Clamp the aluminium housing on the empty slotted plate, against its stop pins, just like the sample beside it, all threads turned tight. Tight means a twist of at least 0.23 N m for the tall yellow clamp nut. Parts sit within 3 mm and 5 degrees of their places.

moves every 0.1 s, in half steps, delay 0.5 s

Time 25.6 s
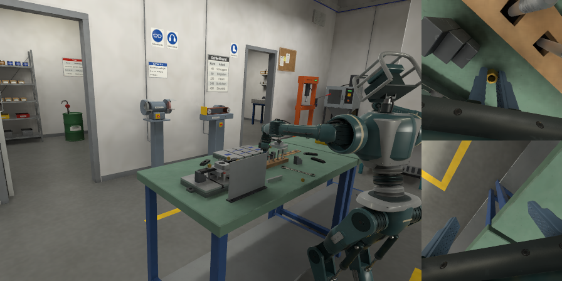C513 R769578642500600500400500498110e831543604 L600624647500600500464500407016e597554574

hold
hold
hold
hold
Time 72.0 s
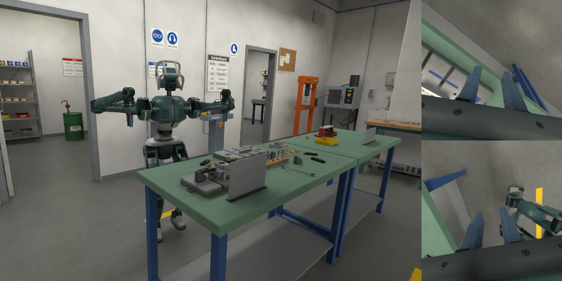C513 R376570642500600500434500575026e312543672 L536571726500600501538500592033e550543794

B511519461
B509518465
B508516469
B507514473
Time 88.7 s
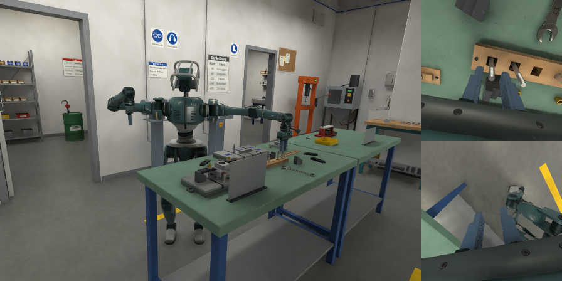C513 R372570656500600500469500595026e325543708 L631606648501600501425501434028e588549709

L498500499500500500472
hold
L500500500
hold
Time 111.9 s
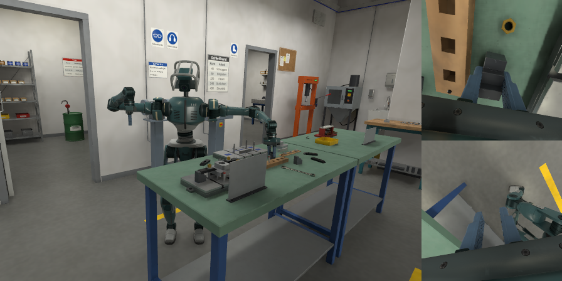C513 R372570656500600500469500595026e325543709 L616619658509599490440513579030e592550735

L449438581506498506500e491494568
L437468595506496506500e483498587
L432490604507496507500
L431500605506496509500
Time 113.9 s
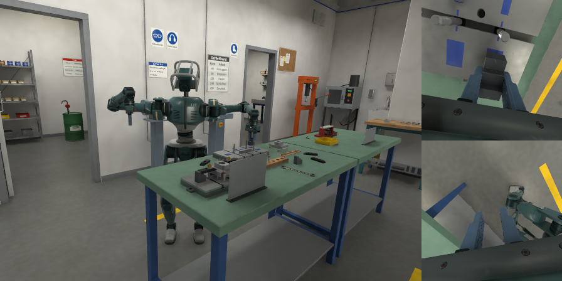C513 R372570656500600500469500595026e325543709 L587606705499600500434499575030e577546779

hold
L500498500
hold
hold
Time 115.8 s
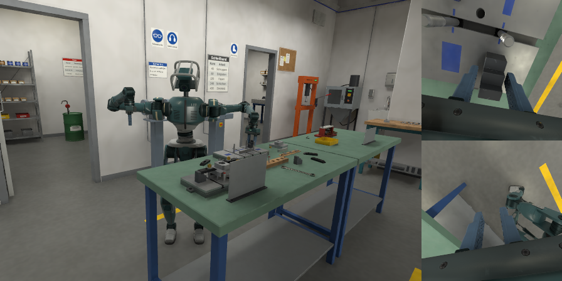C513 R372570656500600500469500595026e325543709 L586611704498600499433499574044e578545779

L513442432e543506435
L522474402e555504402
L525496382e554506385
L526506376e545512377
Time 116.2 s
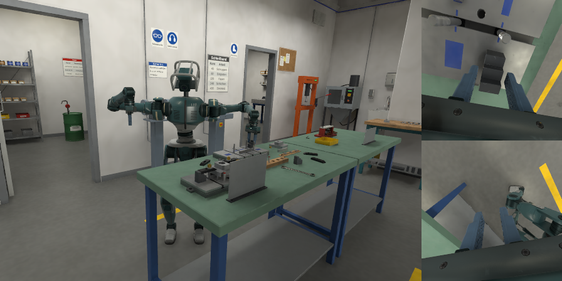C513 R372570656500600500469500595026e325543709 L586605704498600499433499574044e577545779

L528510374501500498500
L526510376
L528510374
L528510374
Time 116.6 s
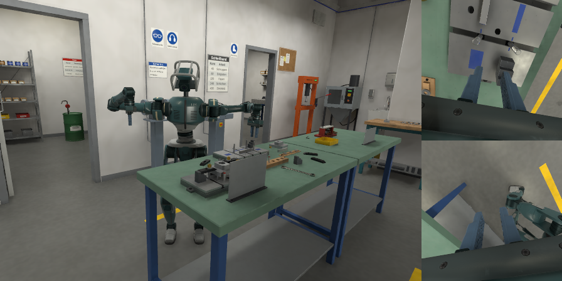C513 R371571656500600500469500595026e325543709 L589593691498600499433499574030e585546766

L529510376499500497500
L528510377e478506370
L525512385
L524514398
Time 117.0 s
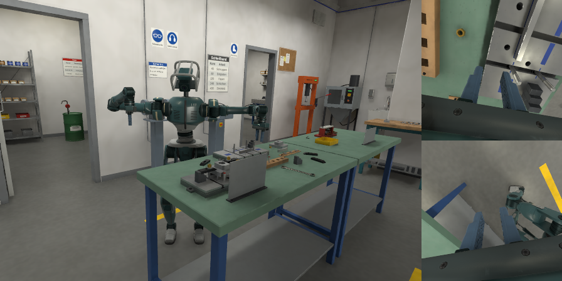C513 R372570656500600500469500595026e325543709 L594595665498600500433498574030e592548740

L516528432
L510538463
L508528488
hold
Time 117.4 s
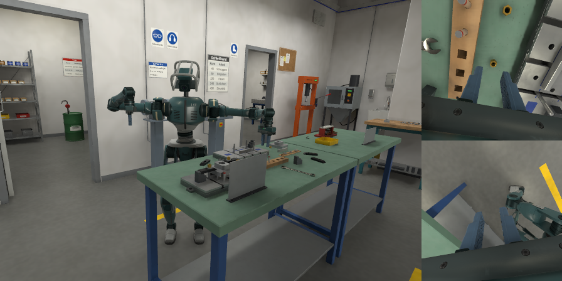C513 R372570656500600500469500595026e325543709 L599597639498600501433498574030e589552712

hold
L500500500
L500504500
L500524500501502498500
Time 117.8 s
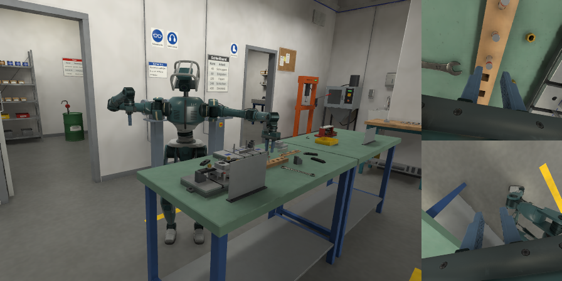C513 R371571656500600500469500595026e325543709 L602602624499600501433499574030e582553695

L501544498
L501554498
L499550497
L500530500501500498500
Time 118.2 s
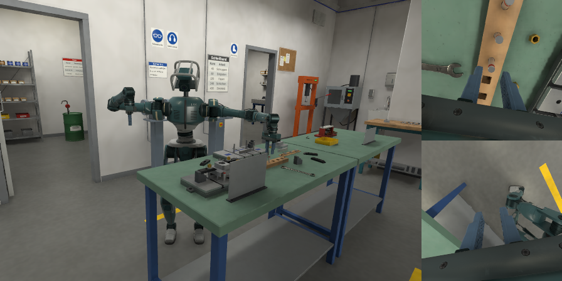C513 R371570656500600500469500595026e325543709 L603604623500600500433500574030e582553695

L500510500
L500500500
L500500500500500500470
hold
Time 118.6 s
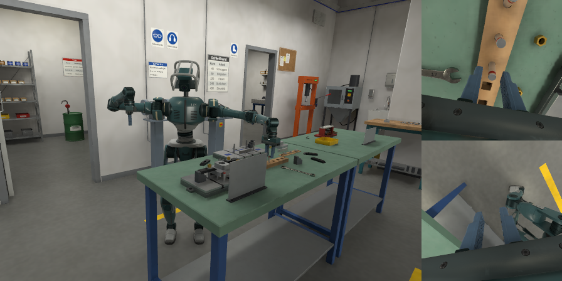C513 R372570656500600500469500595026e325543709 L603610623501600501434500575030e582556695

hold
hold
hold
hold
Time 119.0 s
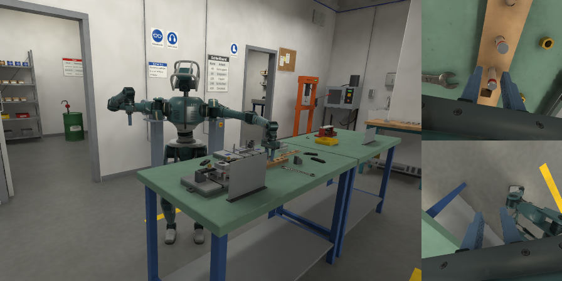C513 R372570656500600500469500595026e325543709 L603615623501600501434500575030e581557694

hold
hold
L500474500
L498448503
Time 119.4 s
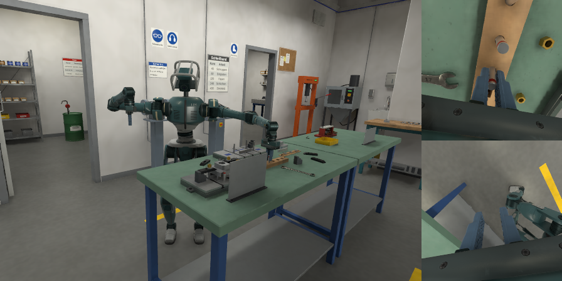C513 R372570656500600500469500595026e325543709 L603615623501600502434500575011e581557694

L492426519
L485420541
L473438571
L462466595
L455488609
L452498612
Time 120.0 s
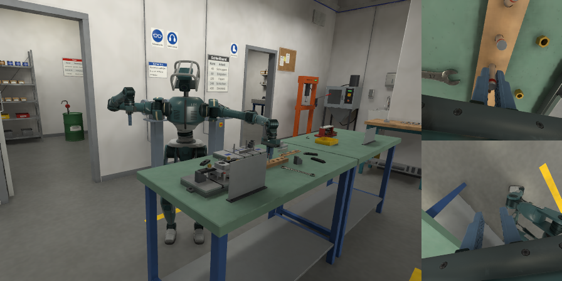C513 R372570656500600500469500595026e325543709 L603610623501600501434500575011e582555695

L450502613
L450504613
L452504612
L454504611e488484612
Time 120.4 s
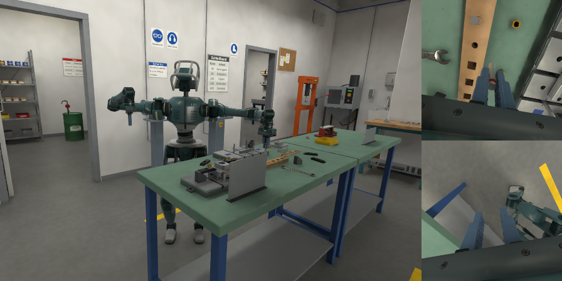C513 R372571656500600500469500595026e325543709 L598598637502600501434501575011e589552710

L456510600e481486598
L461518585e479490587
L475532556e484494554
L488540526
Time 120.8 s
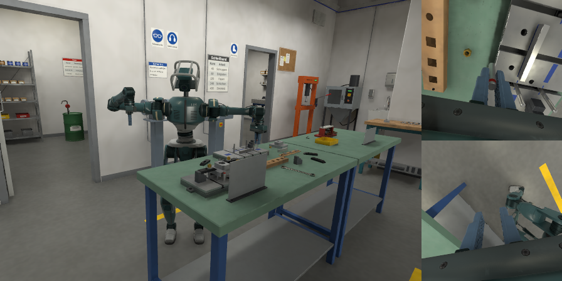C513 R372570656500600500469500595026e325543709 L589597657501600501434500575011e592549734

L497528508
hold
L500500500
L500500500
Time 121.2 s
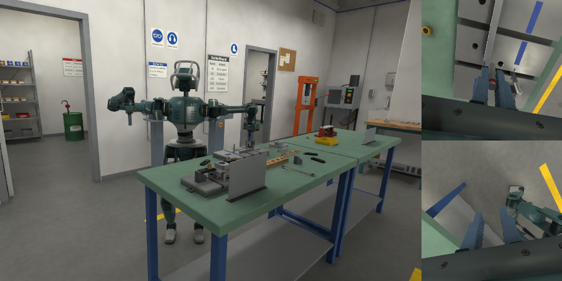C513 R371570656500600500469500595026e325543709 L579599682501600501434500575011e589546755

hold
L500506500
L500510500498500499500
L501512498
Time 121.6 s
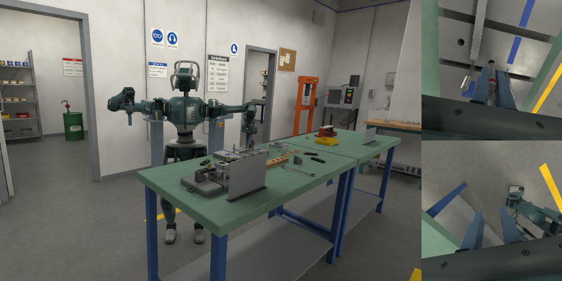C513 R372570656500600500469500595026e325543708 L577604685500600501434499575011e588545759

L501510498
L501510498
L500510500
L500512500
L500512500
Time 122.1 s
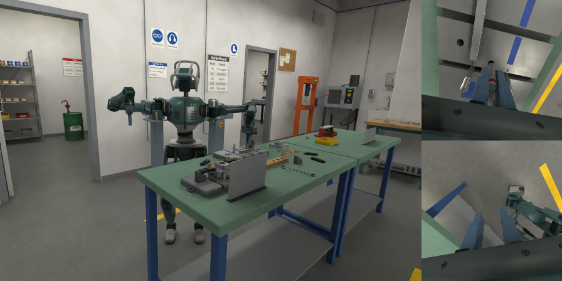C513 R372570656500600500469500595026e325543708 L577606685501600501434500575011e588545759

L500512500
L500512500
L500510500
L500510500
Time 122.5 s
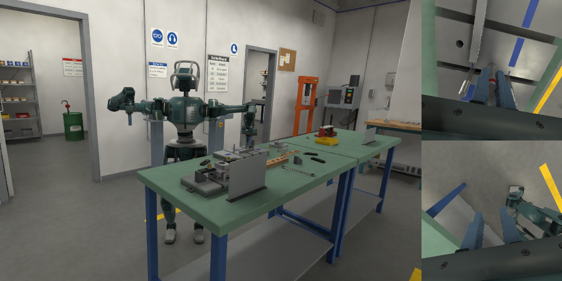C513 R372570656500600500469500595026e325543708 L578608685501600501434500575011e588545759

hold
hold
L500500500
hold
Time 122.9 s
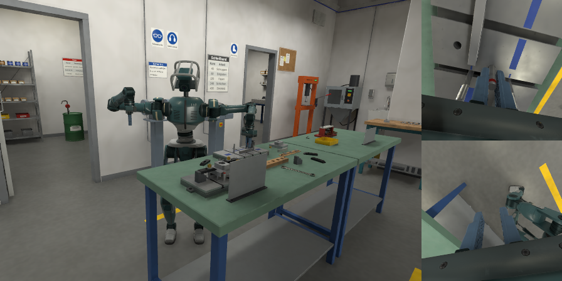C513 R372570656500600500469500595026e325543709 L578611685501600501434500575011e588545758

hold
hold
hold
hold
L500500500500500500515
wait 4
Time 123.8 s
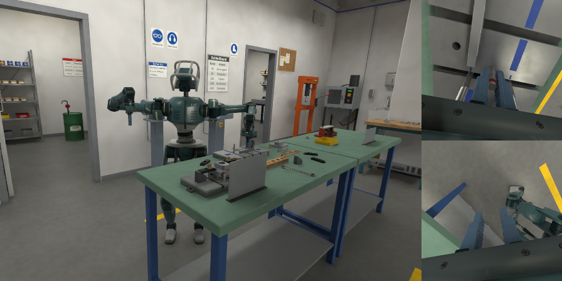C513 R372570656500600500469500595026e325543709 L578612685501600501434500575011e588545758

hold
hold
hold
hold
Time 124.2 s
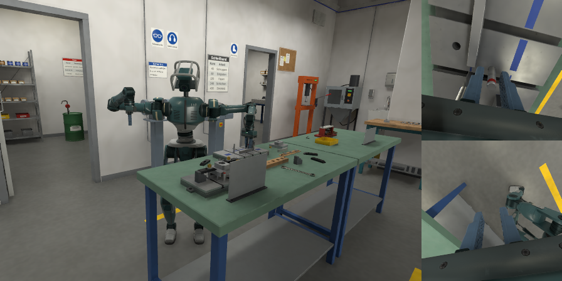C513 R372570656500600500469500595026e325543709 L578612685501600501434500575026e588545758

hold
L500474500
L501446498
L504428483500494500500
L510426463500488500504
L516452432499478502500
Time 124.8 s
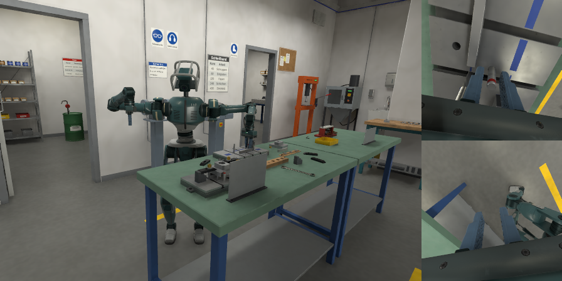C513 R372570656500600500469500595026e325543709 L578612685501600501434500575026e588545758

L522484404499470502500
L528508389502464501500
L528514384500462500500
L528516384500462500500
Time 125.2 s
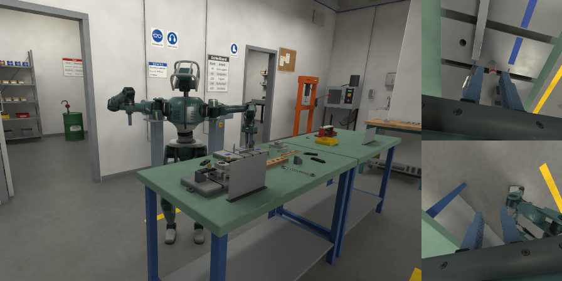C513 R371570656500600500469500595026e325543708 L578602684501600500433500574026e588545758

L526516383500462500500
L528516382500462500500e482514385
L529516383498462499500
L530514386498462499500
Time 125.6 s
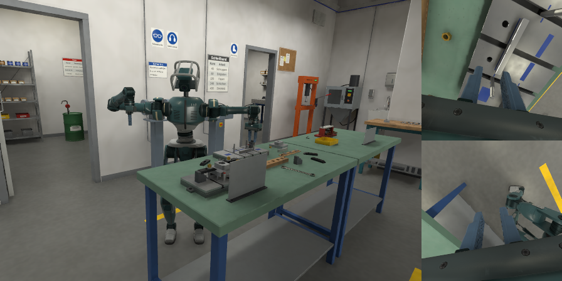C513 R372570656500600500469500595026e325543709 L582597665500600501419499559030e592548739

L527516393498466499500
L522512412499472497500
L517510437499480497500
L510504466
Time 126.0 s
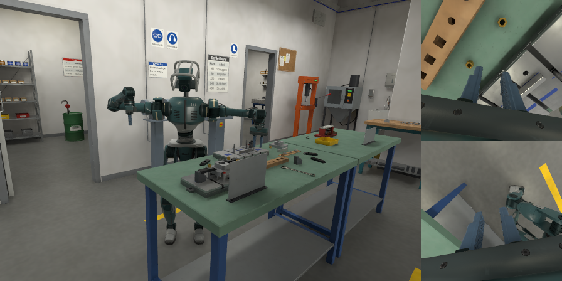C513 R372570656500600500469500595026e325543709 L587600641499600502406498534030e590553715

L505502489498496499500
hold
hold
L503524499499500497500
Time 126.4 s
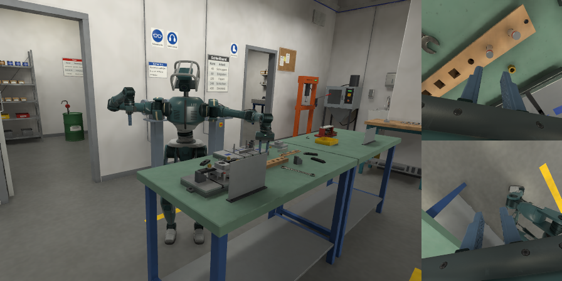C513 R372571656500600500469500595026e325543709 L592603619499600501401499510030e580554692

L503548499
L502558501
L502552501499502497500
L500532500
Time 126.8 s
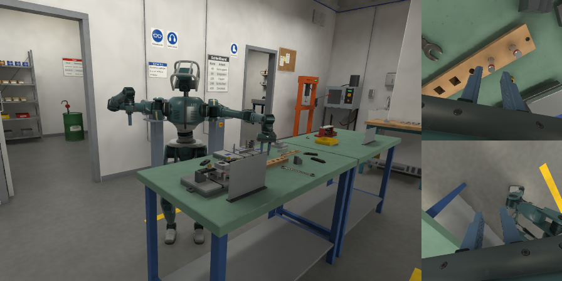C513 R372570656500600500469500595026e325543709 L593603615499600501400499505030e577554687

hold
hold
L500498500500500500470
hold
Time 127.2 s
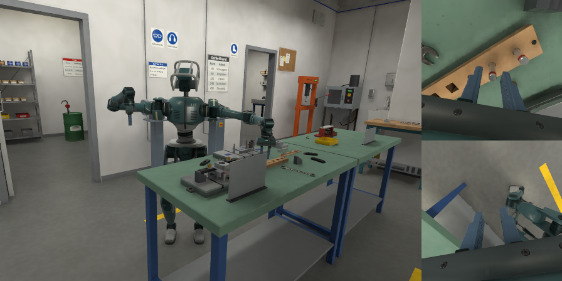C513 R372570656500600500469500595026e325543709 L594611615500600501400500505030e577557688

hold
hold
hold
hold
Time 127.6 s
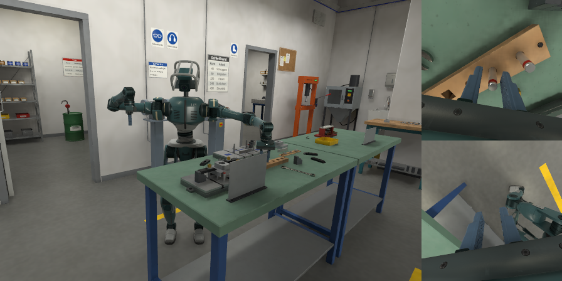C513 R372570656500600500469500595026e325543709 L594616615501600500400501506030e577558688

hold
hold
L502476501
L502452504500498500500
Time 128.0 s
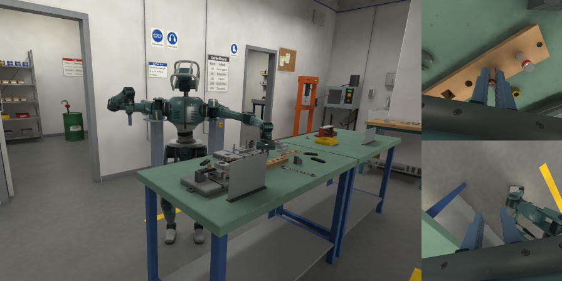C513 R371571656500600500469500595026e325543709 L593615615501600500400501506011e577558688

L497432519501492498500
L492432541501484498500
L485456569500472500500
L481484591499462502500
L477502604501456503500
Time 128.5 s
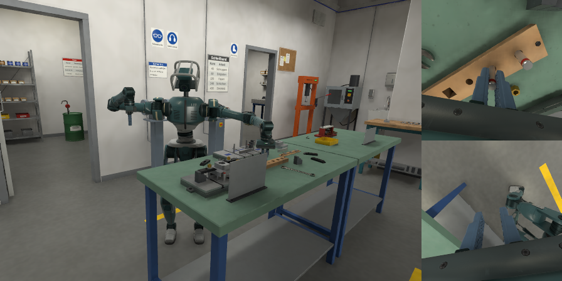C513 R372571656500600500469500595026e325543709 L594614615501600500400501506011e577558688

L476508609501454503500
L476510609502456501500
L476510606502456501500
L475510603501456503500
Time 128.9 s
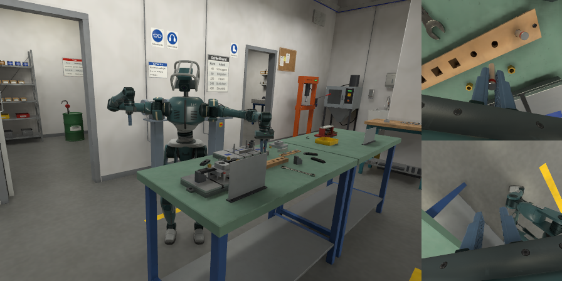C513 R371571656500600500469500595026e325543709 L592601625502600500400502491011e583554697

L477510600501458503500
L482508582501466503500
L487506556502476501500
L493504529502486501500
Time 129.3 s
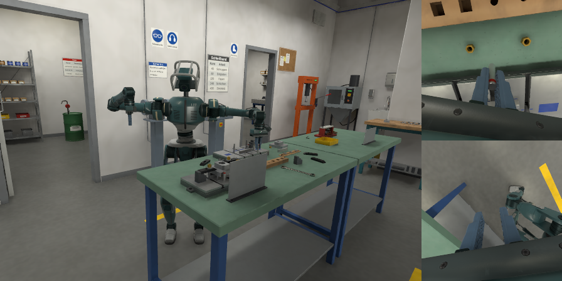C513 R372570656500600500469500595026e325543709 L588602645502600500407502463011e591553720

hold
hold
hold
L498502499
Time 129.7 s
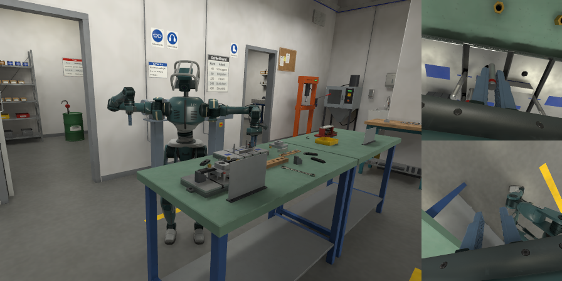C513 R372570656500600500469500595026e325543709 L583604667501600500423501436011e592548740

L498508499500502500500
L500512500
L500512500
L500510500497500501500
L500510500
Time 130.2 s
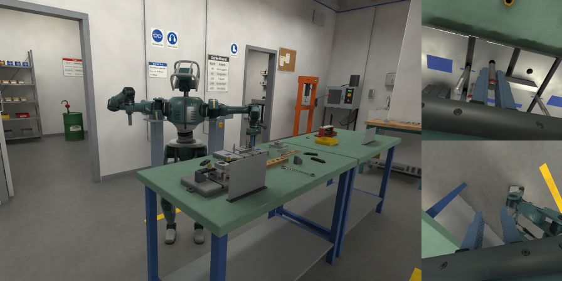C513 R372570656500600500469500595026e325543709 L583604669500600501426501433011e592547743

L502510501
L500512500
L500512500
L500512500
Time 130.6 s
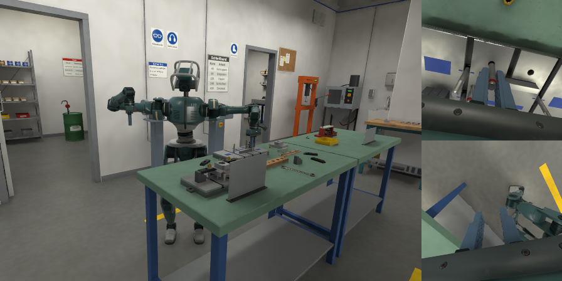C513 R372570656500600500469500595026e325543709 L583606669500600501425501434011e592547743

L500512500
L498512499
L498510499
L500506500
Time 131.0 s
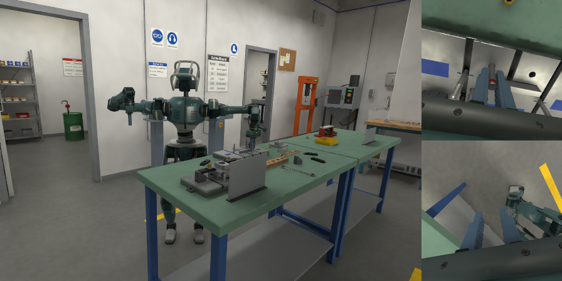C513 R372570656500600500469500595026e325543709 L583608669500600500425500434011e592546744

hold
hold
L500502500500500500515
hold
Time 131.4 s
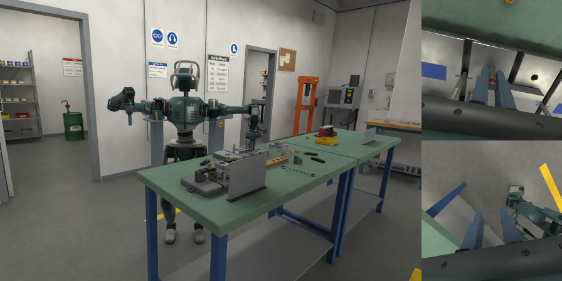C513 R372570656500600500469500595026e325543709 L583611669500600500425500434011e592547743

hold
hold
hold
hold
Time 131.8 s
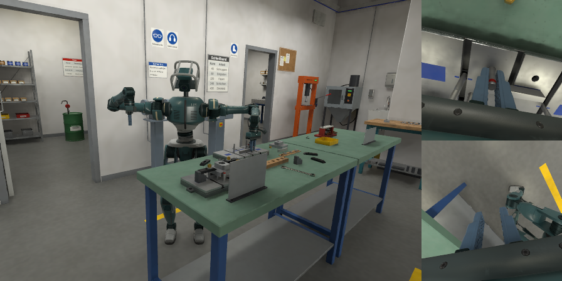C513 R371570656500600500469500595026e325543709 L583612669500600500425500434011e592547743

hold
hold
L500474500
L499448497e503508499
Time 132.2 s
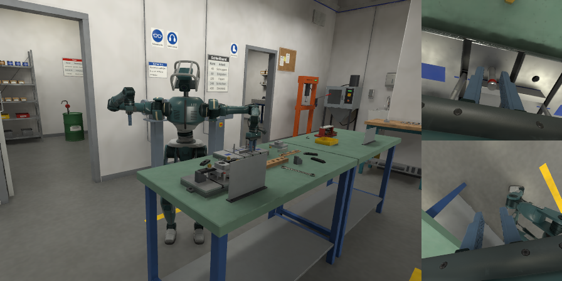C513 R372570656500600500469500595026e325543709 L583612669500600500425500434026e592547743

L499428483
L502428461500500500504
L503454426
L503486397502500501500
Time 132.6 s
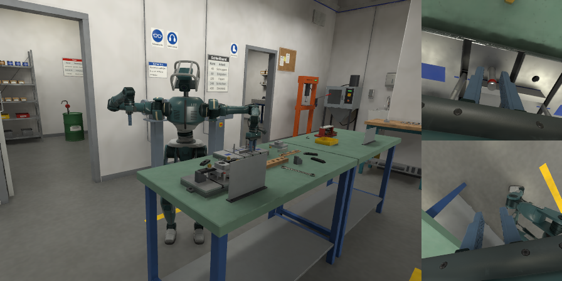C513 R372570656500600500469500595026e325543709 L583612669500600500425500434026e592547743

L504508381
L506516375
L504518374e470514375
L504520374500500500500e458506374
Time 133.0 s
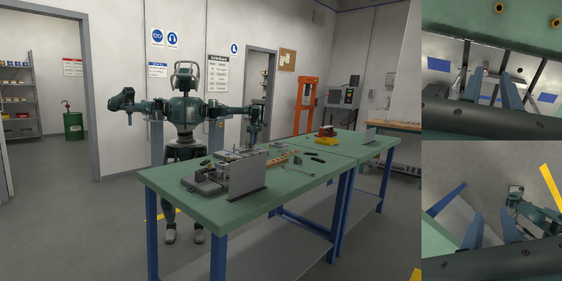C513 R372570656500600500469500595026e325543708 L583597663500600499425500434030e592548740

L506520375
L506518382
L503514404498498499500
L503512433
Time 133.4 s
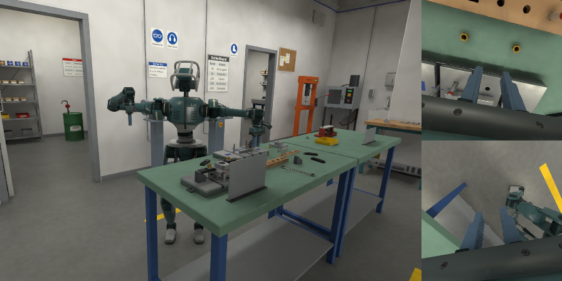C513 R372570656500600500469500595026e325543708 L584599638499600501425500434030e590553715

L504506464
hold
hold
hold
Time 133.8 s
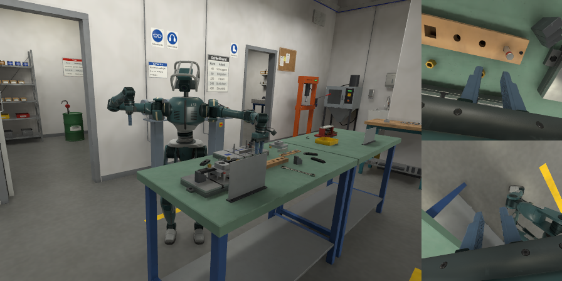C513 R372570656500600500469500595026e325543708 L584603613499600501425500434030e578554689

L501524498
L501548498501500498500
L500558500
L500550500499502497500
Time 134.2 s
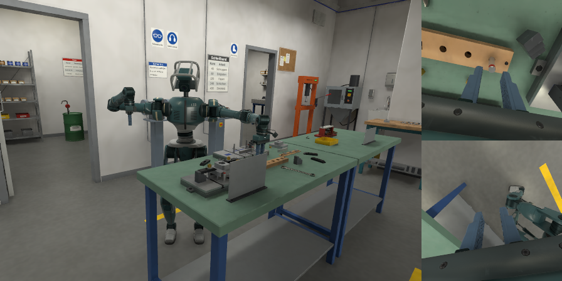C513 R372570656500600500469500595026e325543708 L584604607499600501426500433030e570553679

L500530500
hold
L501500498
L500500500500500500470
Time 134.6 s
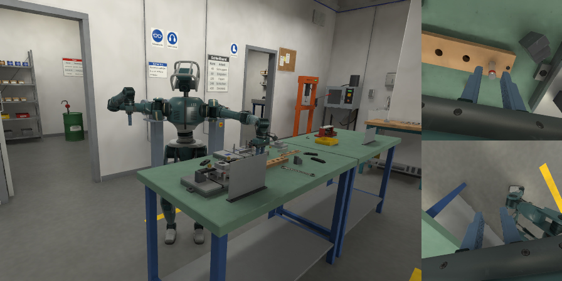C513 R372570656500600500469500595026e325543708 L584610606500600501426501433030e570556679

L500500500
hold
hold
hold
